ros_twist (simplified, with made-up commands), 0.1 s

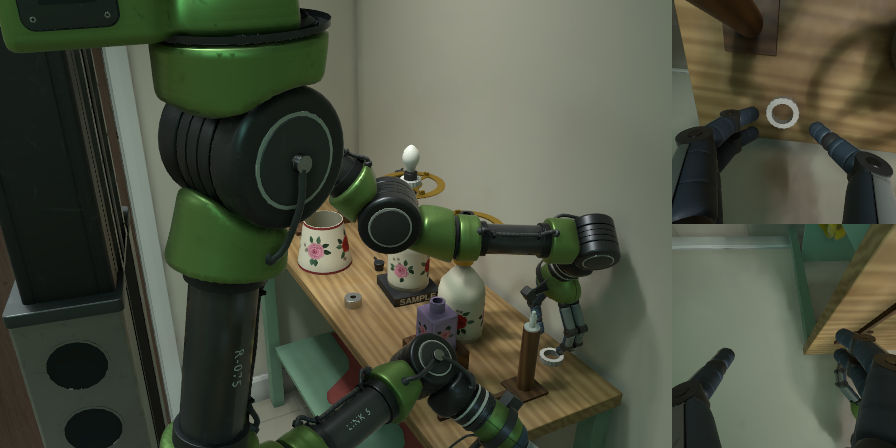R 462 -128 67, 66 18 -73, -26 97 0, 107, tips 0 -63 145, 12 61 146, -12 61 146. L 650 120 52, 0 -5 -100, -17 98 -5, 53, tips 0 36 145, 12 -34 147, -12 -34 147. Base. Camera 26 -745 792, 21 87 -44, 97 -25 -3

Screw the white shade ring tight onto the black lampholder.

right_twist: {linear: {x: 0.000, y: 0.000, z: 0.000}, angular: {x: 0.00, y: 0.00, z: 0.00}}
right_gripper: {position: 0.107}
right_thumb: {thumb_x: 0.000, thumb_y: 0.000, thumb_z: 0.000}
right_index: {index_x: 0.000, index_y: 0.000, index_z: 0.000}
right_middle: {middle_x: 0.000, middle_y: 0.000, middle_z: 0.000}
left_twist: {linear: {x: 0.010, y: -0.012, z: -0.074}, angular: {x: 0.00, y: 0.00, z: 0.00}}
left_gripper: {position: 0.053}
left_thumb: {thumb_x: 0.000, thumb_y: 0.000, thumb_z: 0.000}
left_index: {index_x: 0.000, index_y: 0.000, index_z: 0.000}
left_middle: {middle_x: 0.000, middle_y: 0.000, middle_z: 0.000}
cmd_vel: {linear: {x: 0.000, y: 0.000}, angular: {z: 0.00}}
